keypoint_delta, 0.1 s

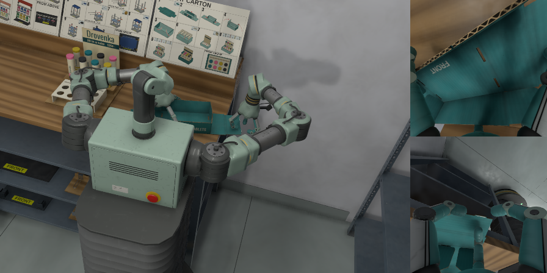R 293 1221 1395, -9 100 -1, -25 -3 -97, 47, tips 0 -32 133, 28 16 132, -27 15 132. L -35 1213 1416, 22 98 1, -97 22 -3, 142, tips 0 109 127, 93 -54 130, -94 -54 130. Base. Camera 1232, 7 68 73, 99 -11 0

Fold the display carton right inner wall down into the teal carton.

R501508500493500495497499503t500500500i501500500m500500500 L498515500509503501507493496t500498502i501499499m500500500 B500500500
